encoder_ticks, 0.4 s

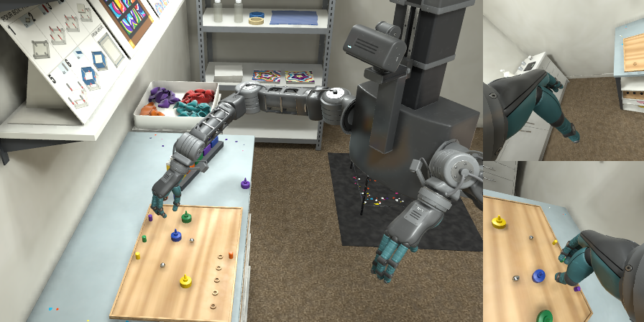R joints 75 67 -81 94 65 -52 32, 622 -388 117, 0 0 -100, 100 3 0, 28, tips 15 25 125, 24 68 126, 7 68 126, -10 40 66. L joints 81 78 -46 123 82 -93 41, 451 339 378, 1 0 -100, -100 0 -1, 96, tips 15 12 123, 21 -106 124, 4 -106 125, -13 -107 122. Torso joints 506. Base. Camera 1149 761 1103, -49 -69 -54, -81 58 0
2900,2811,1125,3114,2792,1453,2410,28,15,25,125,24,68,126,7,68,126,-10,40,66,2970,2940,1527,3449,2982,986,2516,96,15,12,123,21,-106,124,4,-106,125,-13,-107,122,506,0,0,2048

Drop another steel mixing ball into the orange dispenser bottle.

2895,2619,1128,2964,2730,1444,2451,28,15,25,125,24,68,126,7,68,126,-10,40,65,2970,2941,1527,3449,2983,987,2516,96,15,12,123,21,-106,124,4,-106,125,-13,-107,122,506,0,0,2048
